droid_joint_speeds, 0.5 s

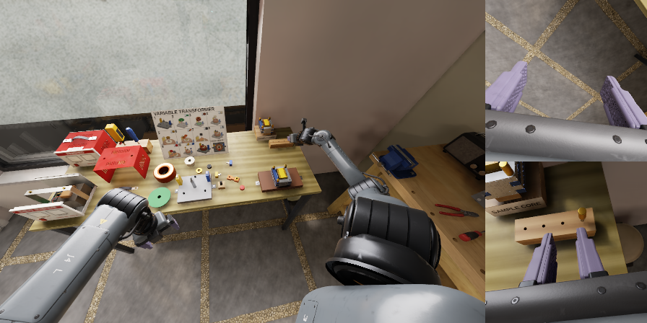R joints -24 44 46 75 -35 -34 -119, 326 -841 976, 46 -53 -71, -76 -65 -1, 28. L joints 97 -5 -119 67 -65 18 -35, 533 -39 1030, 1 -1 -100, -33 -94 1, 94. Torso joints 545. Base. Head -58 52. Camera 200 -64 1672, 33 -52 -79, -85 -53 0

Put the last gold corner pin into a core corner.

[0.33, 0.23, -0.25, -0.66, 0.09, 0.30, -0.20, 0.71, 0.00, 0.00, 0.00, 0.00, 0.00, 0.00, 0.00, 0.00, 0.001, 0.000, 0.000, 0.000, 0.00, 0.00]
